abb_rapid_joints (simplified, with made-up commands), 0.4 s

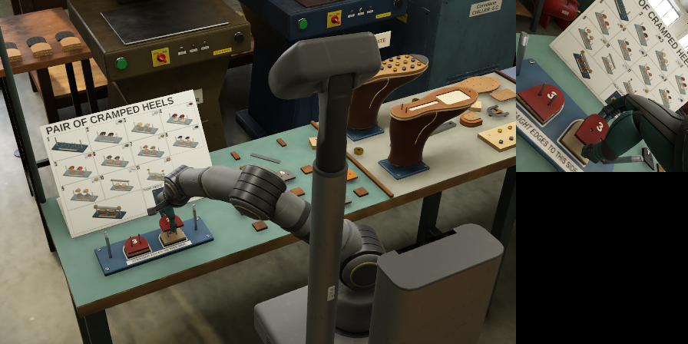R joints -73 45 -51 96 27 23 18, 522 261 68, 0 0 -100, 100 1 0, 50, tips 12 7 104, 17 69 105, 3 70 105. Torso joints 523. Base. Camera -726 586 1133, 74 -34 -59, -43 -90 -2
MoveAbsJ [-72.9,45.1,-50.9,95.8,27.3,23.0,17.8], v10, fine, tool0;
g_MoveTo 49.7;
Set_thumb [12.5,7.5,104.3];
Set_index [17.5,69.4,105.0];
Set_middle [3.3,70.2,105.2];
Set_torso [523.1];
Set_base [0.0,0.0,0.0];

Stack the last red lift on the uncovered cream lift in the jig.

MoveAbsJ [-71.7,46.6,-49.1,96.0,28.2,21.0,17.7], v30, fine, tool0;
g_MoveTo 48.7;
Set_thumb [12.5,6.6,104.3];
Set_index [16.9,69.9,105.2];
Set_middle [3.3,71.5,105.4];
Set_base [0.0,-0.1,0.0];
